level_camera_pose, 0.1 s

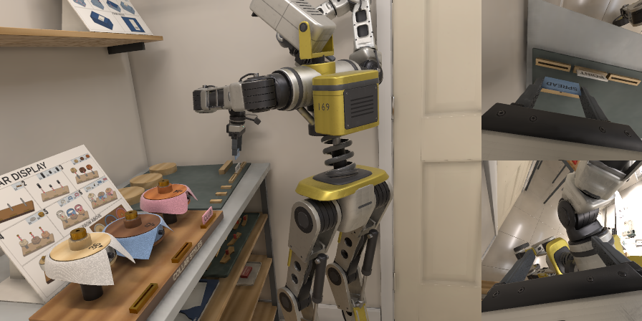R 299 74 1392, 59 64 -49, 20 -70 -68, 110. L -59 378 1593, -14 99 4, -24 1 -97, 71. Base. Camera 467, -3 26 97, 99 11 0
R575519598559564451520430432110 L485595648486599504476501403071 B500500500

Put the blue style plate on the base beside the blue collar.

L478591639486599503474500403061
